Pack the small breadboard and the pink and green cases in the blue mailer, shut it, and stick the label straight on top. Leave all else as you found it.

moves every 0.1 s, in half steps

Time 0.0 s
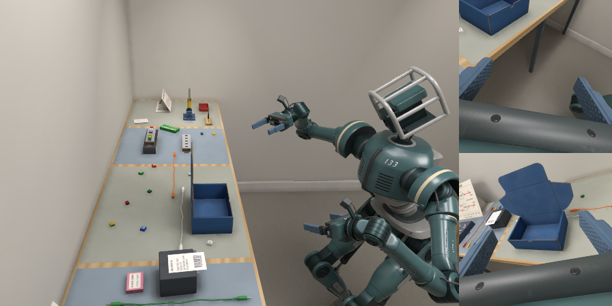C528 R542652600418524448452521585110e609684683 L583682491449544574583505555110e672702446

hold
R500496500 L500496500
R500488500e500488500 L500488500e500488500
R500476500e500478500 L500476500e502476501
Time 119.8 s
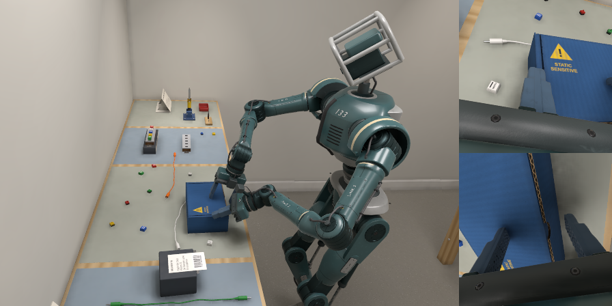C528 R505708551468595495593533515074e536642627 L496704521412547502501498600000e584665458

R498520499
hold
hold
R500490500502496496500 L502510492502496492500
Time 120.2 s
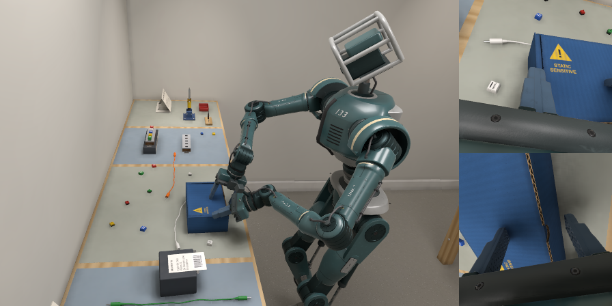C528 R505709551465594495592535515075e536642627 L496704521412547501500498600000e584665458

R498468499504492497461 L503496486508492493528
R495440502506486501500 L503480477515486494500
R497428505507480504500 L504468468520480497500
R495442513511474506500 L505472462524478497500
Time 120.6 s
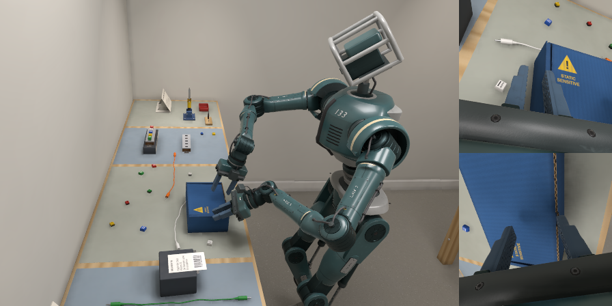C528 R504697552464593495589536528051e535636629 L497699515413550498489485598025e586664455

R492468519512470507500 L506486460527478496500
R490482522514468508500e498472520 L507490458526476498500
R489484524514468508500e499470522 L507490458526476498500
R490484522514466508500 L507490458526476498500
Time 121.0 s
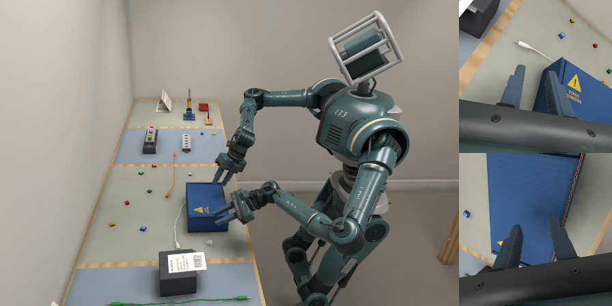C528 R502693557459591495577537552036e535630633 L499696506415552493472466590028e591663451

R490486522514466508500 L507490458526476498500
R491486520512468507500 L507490458526476498500
R491486520511468508500 L506490460526476498500
R490486522513468509500 L507490458526476498500
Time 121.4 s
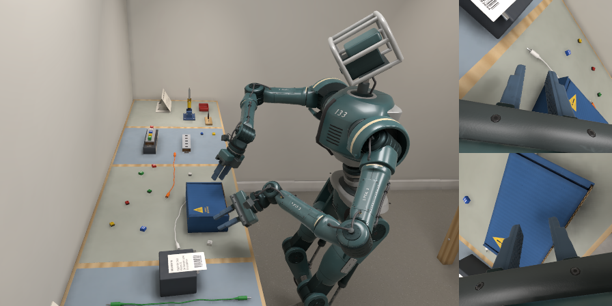C528 R500690561455589493558535573036e535626638 L500694497417555489456450575028e596662448

R490484522514468508500 L508490461526478498500
R491484520514468508500 L507490458526478498500
R493486521514468508500 L507490458526476498500
R490484522512468507500 L506490460526476498500
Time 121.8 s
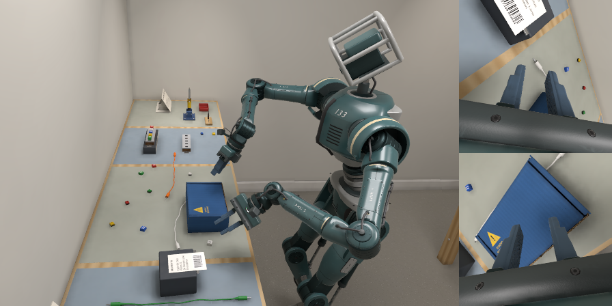C528 R498686566452587490536530588036e536622644 L502692488420558486444437554028e600660445

R490484522512468507500 L508492461526476498500
R491486520514468508500 L509490459526476498500
R493486521514466508500 L507490458529476497500
R493484521514466508500 L507490458529478497500
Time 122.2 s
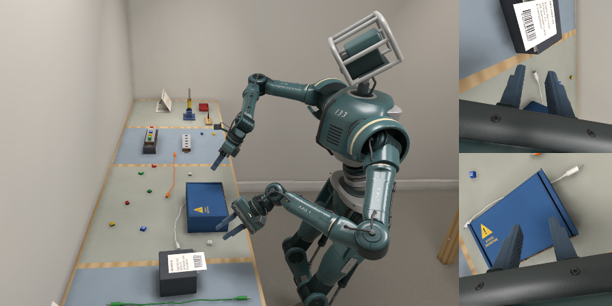C528 R496683571449585486511522597036e539619650 L504690479424563485436429529028e604657442

R492486523514468508500 L509490459526476498500
R491484520511468508500e513478526 L508490461524476497500
R491484520511468508500 L508492461526476498500
R493486521514468508500 L508492461526478498500
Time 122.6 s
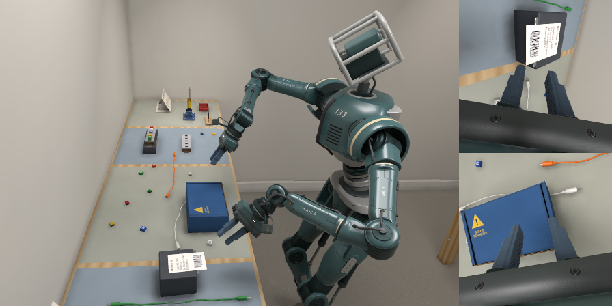C528 R494679575448583482485512598036e542614656 L506687470427567484432426502028e608654439

R493486521514468508500 L506492464522480498500
R491484520512468507500 L504494475516486500500
R492486519512470507500 L503496486510490499500
R495490513509478505500 L502498492505496498500
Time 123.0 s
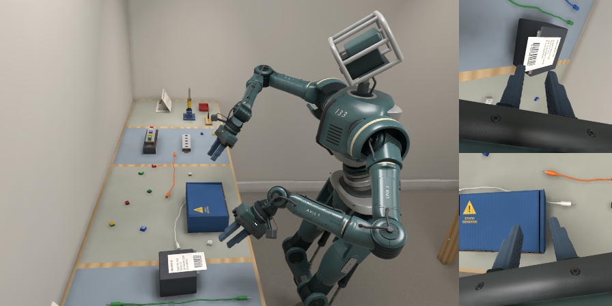C528 R493676579448582477463502593036e545611661 L506686465429569485432428488028e611651437

R497496510505488503500
R498498504504494502500
hold
hold
hold
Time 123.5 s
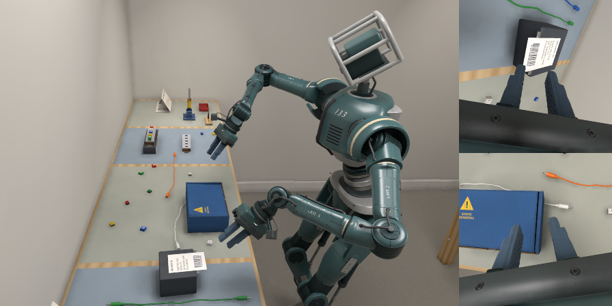C528 R493676580448582477459499591036e546611662 L507686465429569485432428487028e611651437

L497508501499500506500
L493518501498498512500
L489530503496498520500
L485540506496500528500
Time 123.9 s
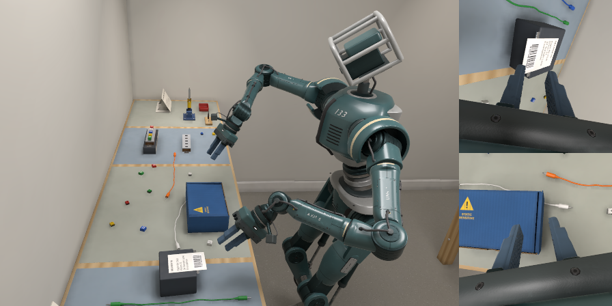C528 R492676580448582477459500591036e546611662 L505689465425564484437423488028e613654438

L483546507496500532500
L484544505493500533500
L484546505493500535500
L484542505493500533500
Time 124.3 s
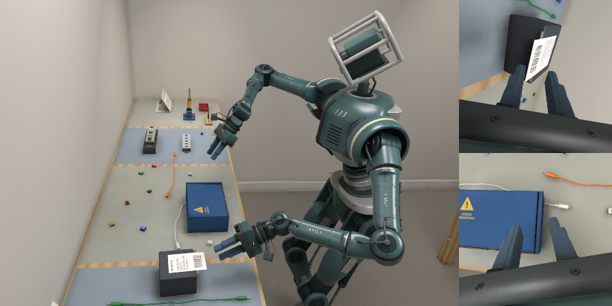C528 R492676580448582477459500591036e546611662 L501700466411541481460409492028e618666445

L478530502496500520500
L471514498497500510500
L464504494499500506500
L465504493
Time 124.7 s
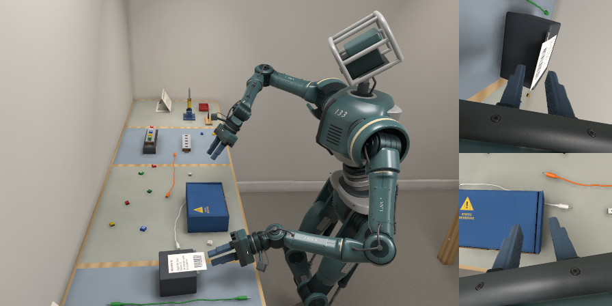C528 R492676580448582477459500591036e546611662 L495705466407531481470405494028e616674452

L470502493
L475500496500500500472
L486496497
L496492500
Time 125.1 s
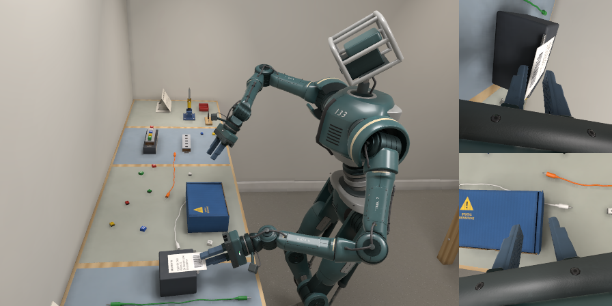C528 R492676580448582477459500591036e546611662 L490705465407530481470405494022e612675453

hold
hold
hold
L502500501
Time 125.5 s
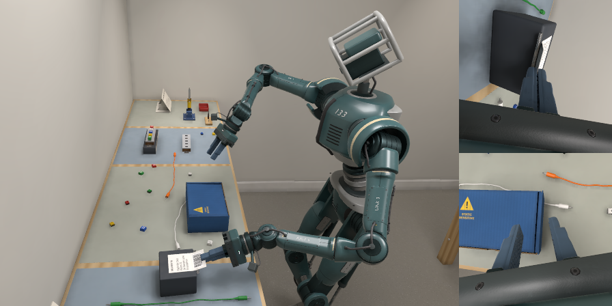C528 R493676580448582477459500591036e546611662 L490703465407530481470405494000e612674453

L500492500
L500480500
L498466499
L498460499e492474477
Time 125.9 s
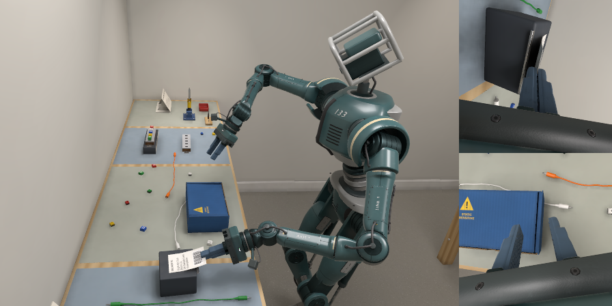C528 R492676580448582477459500591036e546611662 L490700465407530481470405494000e612672451

L497446501
L498438504
L501444519
L501456539
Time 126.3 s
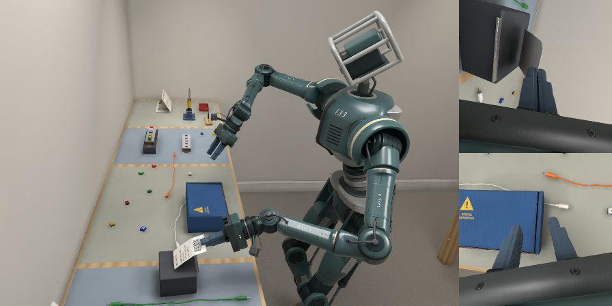C528 R493676580448582477459500591036e546611662 L490687467407530481470405494000e609667446

L503476565500502500500
L506490590
L506498601500502500500
L508500602
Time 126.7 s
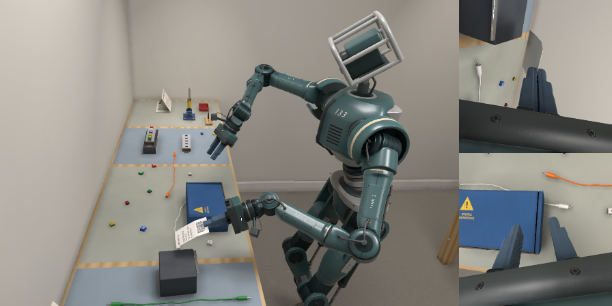C528 R492676580448582477459500591036e546611662 L491684485407531482470405494000e605672453

L508500602500502500500
L507500604
L507502604500502500500
L506502601500502500500e468526562
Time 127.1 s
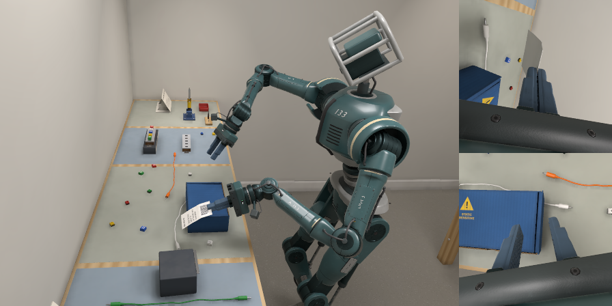C528 R492676580448582477459500591036e546611662 L492685507406531483470405495000e598681467

L506500601500502500500
L506500601500502500500
L508502602500502500500
L508500602500502500500
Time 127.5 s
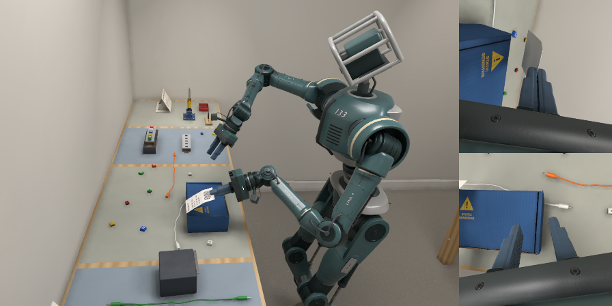C528 R492676580448582477459500591036e546611662 L493685527406531484470405495000e592685482

L507500600500502500500
L506500590500502500500
R502500501497500501500 L505502566500502500500
R503498499 L503502540
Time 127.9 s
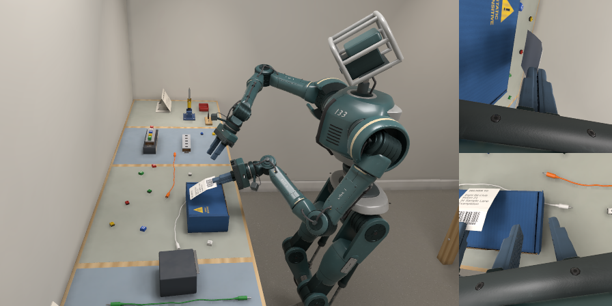C528 R493676580448582476459500591036e546611662 L495685549406531485470405496000e588687497

L501502519
L500500504
hold
hold
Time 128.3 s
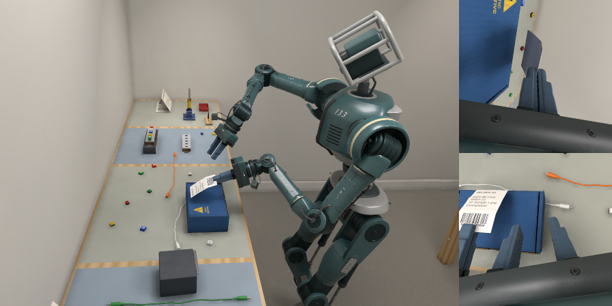C528 R493676580448582476459501591036e546611663 L495685551406531485469405496000e587687499

R496506491501498498494 L505512498
R490512476501496498500 L509526496
R484522455501492498500 L508534498
R478530436502488496500 L505532498e507504490
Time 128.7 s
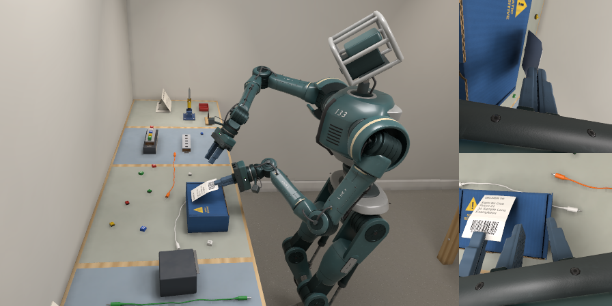C528 R490679573450583474455501589030e543612658 L497690551406531485470405496000e590688498

R471536423505484496500 L507532499
R470538418504484497500 L511530501
R471540416502484496500 L512528502503500499500
R471542420502484496500 L511526501
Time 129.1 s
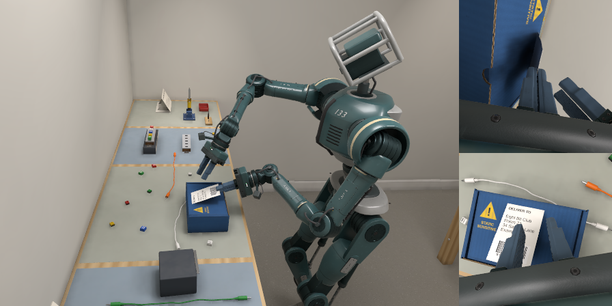C528 R484688555456585471444500583030e536617641 L499697551406531486469405495000e592689497

R474552436502486496500e485530428 L508526502
R481564455501490498500e490534440 L506524501
R487566477e496536461
R494562494e501538482 L502504501
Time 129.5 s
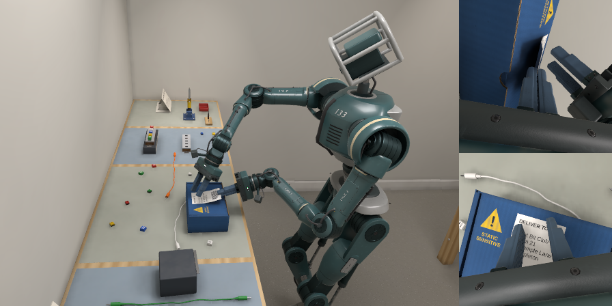C528 R481701546459586469440500580030e533624627 L500701551406531486469405495000e594690497

R496546503
R499528502 L500500500500500500514
R501516503
hold
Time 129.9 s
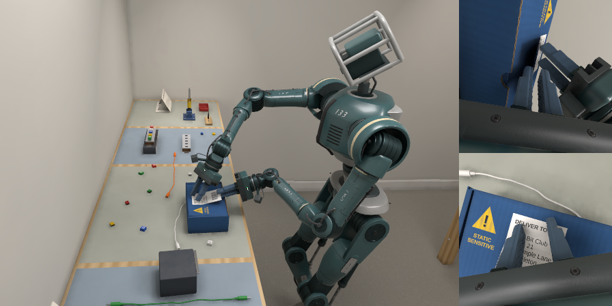C528 R480705546458585468440500580029e533628626 L500701551406531486470405495013e594690497

R501514503
hold
L502496501
L502494501
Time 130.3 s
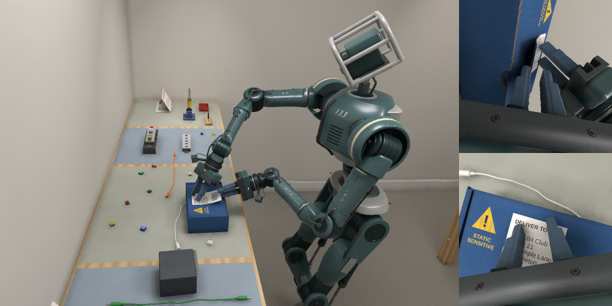C528 R480705546458585469440500580030e533628626 L500700551406531486470405495014e594690497

L512494502
L530494500
L544490485
R501512503 L555486466
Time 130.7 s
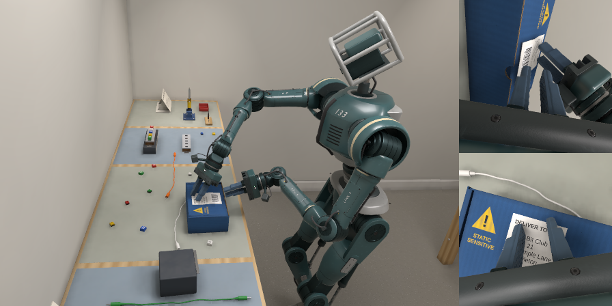C528 R480705546458585469440500580030e533628626 L508698549406531486469405495014e597691495

R505500503 L555482437
R512486502 L548476417500500500540e542490414
R536486506 L537470406500500500540e536478408
R555494507 L531466405500500500540e535472410
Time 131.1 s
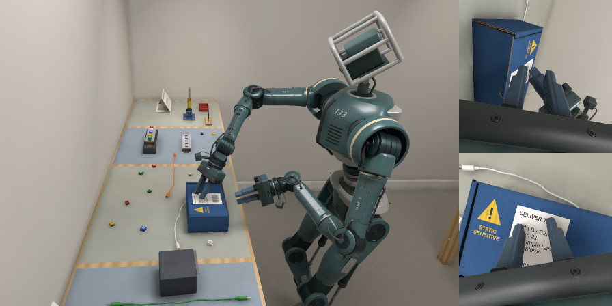C528 R486703547459586469440500580030e533626629 L518692531406531486469405495027e607690478

R545516509 L525462409500500500540e531466414
R520528504 L516462416500498500540e526462423
R506522501 L510472435499498502540
R506512501 L508484461499500502540
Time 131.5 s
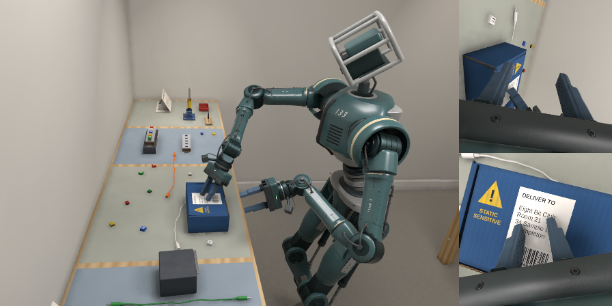C528 R490705548458585469440500580030e534627631 L522685516406531486470405495063e613682462

R506498501 L503494481498500499500
R515486501 L499498493
R537484504 L498498499
R555492507
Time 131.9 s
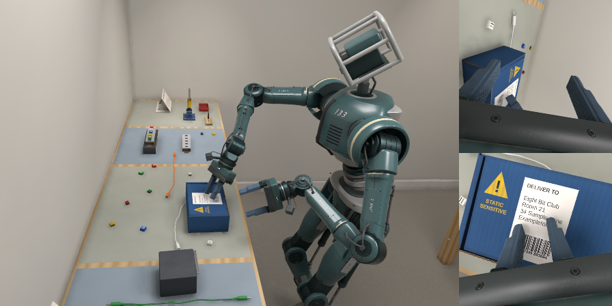C528 R496703549459586469440500580030e534625633 L522684514406531486469405496090e614680459

R544514508
R521530503
R506526501
R504510500
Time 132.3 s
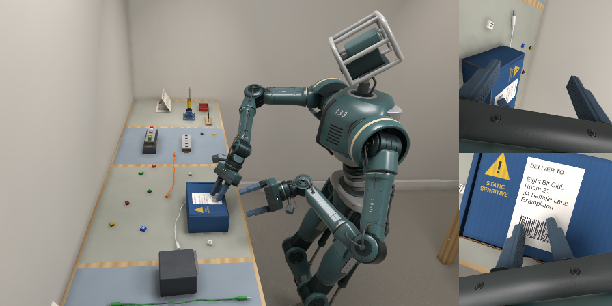C528 R500705550458585469440500580030e535627635 L522684514406531486469405496090e614680459

R504494500
R504472502502500496540
R499442515500502500540
R497428530497506501540
